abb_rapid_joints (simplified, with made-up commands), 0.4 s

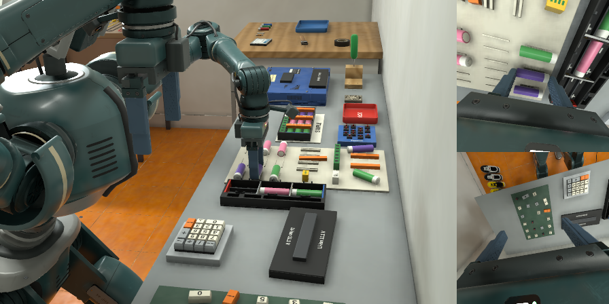R joints 160 52 -117 102 -44 112 -131, 319 -264 327, 0 0 -100, 0 100 0, 110. L joints 118 67 -117 129 -83 82 60, 350 264 31, 1 0 -100, 2 -100 0, 64. Torso joints 264. Base. Camera 564 -907 577, -21 89 -39, 98 22 -4
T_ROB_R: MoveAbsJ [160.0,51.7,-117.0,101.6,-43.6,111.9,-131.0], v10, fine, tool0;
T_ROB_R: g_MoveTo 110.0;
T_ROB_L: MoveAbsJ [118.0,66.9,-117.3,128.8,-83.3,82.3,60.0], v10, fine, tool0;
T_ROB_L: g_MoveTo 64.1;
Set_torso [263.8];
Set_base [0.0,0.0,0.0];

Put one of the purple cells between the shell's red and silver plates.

T_ROB_L: MoveAbsJ [120.2,66.7,-114.7,128.3,-79.6,85.3,56.9], v60, fine, tool0;
T_ROB_L: g_MoveTo 54.1;
Set_base [-0.2,0.2,0.0];
